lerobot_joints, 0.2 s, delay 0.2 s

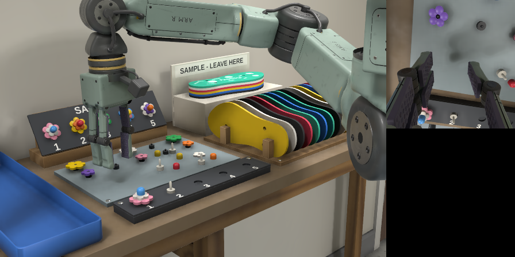R joints 32 103 -78 104 -74 98 -120, 668 174 56, -1 0 -100, 23 -97 0, 45. Torso joints 543. Base. Camera -98 581 357, 76 -58 -29, -61 -79 -3
{"j1.pos": 32.4, "j2.pos": 103.2, "j3.pos": -78.3, "j4.pos": 103.9, "j5.pos": -73.8, "j6.pos": 98.2, "j7.pos": -119.6, "grip.pos": 37, "t1.pos": 543.3, "forward.pos": 0.0, "left.pos": 0.0, "turn_left.pos": 0.0}

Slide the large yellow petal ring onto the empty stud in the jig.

{"j1.pos": 22.2, "j2.pos": 102.8, "j3.pos": -82.6, "j4.pos": 83.5, "j5.pos": -78.1, "j6.pos": 98.8, "j7.pos": -130.6, "grip.pos": 37, "t1.pos": 543.3, "forward.pos": 0.0, "left.pos": 0.0, "turn_left.pos": 0.0}
